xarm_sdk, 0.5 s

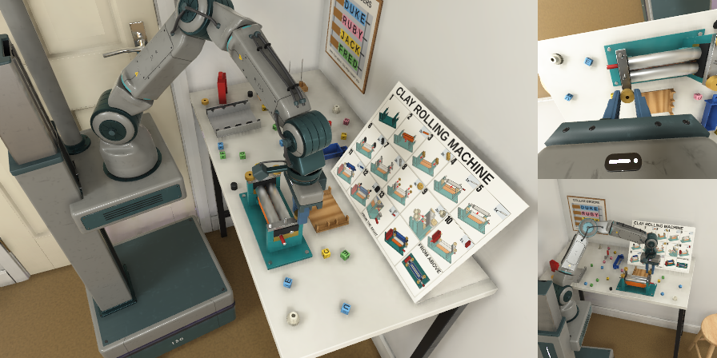R 338 -469 119, 0 1 -100, 21 98 1, 23. Camera 25 -932 796, 32 62 -72, 89 -46 0
arm.set_servo_cartesian([337.9, -468.7, 118.9, 179.4, 0.1, 168.0])
arm.set_gripper_position(181)

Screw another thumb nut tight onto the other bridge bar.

arm.set_servo_cartesian([337.9, -468.7, 118.8, 179.4, -0.2, 141.6])
arm.set_gripper_position(0)
